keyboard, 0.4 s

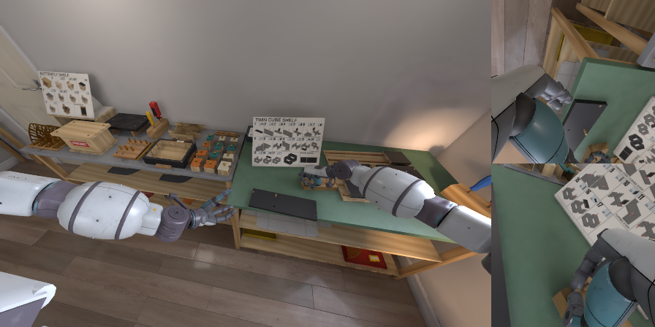R 338 722 563, -3 100 4, -57 -5 82, 0, tips 24 45 133, 27 69 135, 9 55 81. L -67 610 383, 79 0 62, 0 -100 0, 119, tips 22 13 152, 30 -129 154, 5 -130 154. Base. Camera 754, 0 71 71, 100 0 0

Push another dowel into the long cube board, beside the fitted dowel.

R> r19 index 1 -1 0
